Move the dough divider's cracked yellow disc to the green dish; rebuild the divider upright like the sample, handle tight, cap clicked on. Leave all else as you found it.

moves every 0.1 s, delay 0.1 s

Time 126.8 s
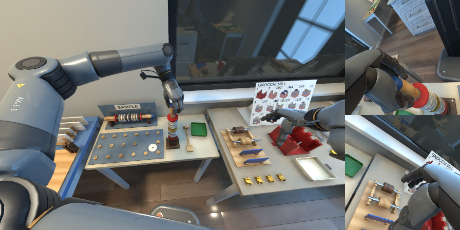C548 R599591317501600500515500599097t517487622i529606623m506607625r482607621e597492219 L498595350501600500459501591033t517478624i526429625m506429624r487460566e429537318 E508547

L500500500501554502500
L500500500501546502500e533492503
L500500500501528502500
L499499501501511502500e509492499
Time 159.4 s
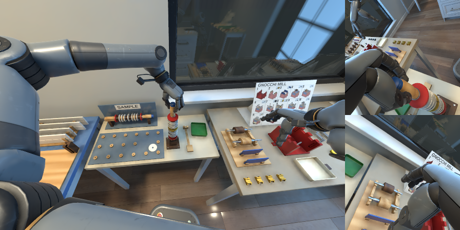C548 R599592317501600500515500599097t517487622i529606623m506607625r482607621e597492219 L498594350499600499404499528018t516471623i525436624m506436624r487459558e410521305 E508547

L501499500501460499500e491471479
L501499499501470499500
L501499499501476499500
L501499500501478499500e512471488
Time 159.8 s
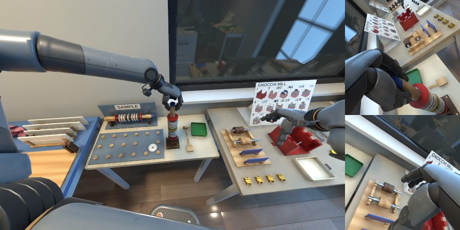C548 R599591317501600500515500599097t517487622i529606623m506607625r482607621e597492219 L498594350499600500404499474018t516471623i525436624m506436624r487458557e408509298 E508547

L500499500500478500500
L500499500500478500500e513477491
L501500499500476500500e496500498
L501500498500474499500e484519504
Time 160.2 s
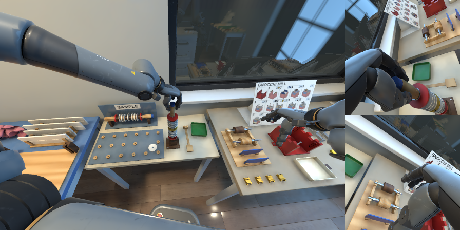C548 R599592317501600500515500599097t517487622i529606623m506607625r482607621e597492219 L498594350499600500417499444018t516471623i525436624m506436624r487458557e412502295 E508547

L499499501501472499500e482526507
L499499502501471499500e490522509
L500500501500463499500
L502500500499450499500e525497516
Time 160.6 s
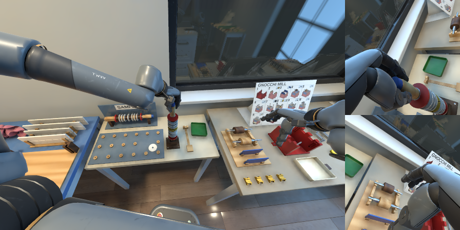C548 R599591317501600500515500599097t517487622i529606623m506607625r482607621e598492219 L499594350500600500449500414018t517471623i525436624m506436624r487458557e409510299 E508547

L502499500500442500500
L502499500500441500500e552489519
L501501500500441500500
L500500501500440501500e555497515
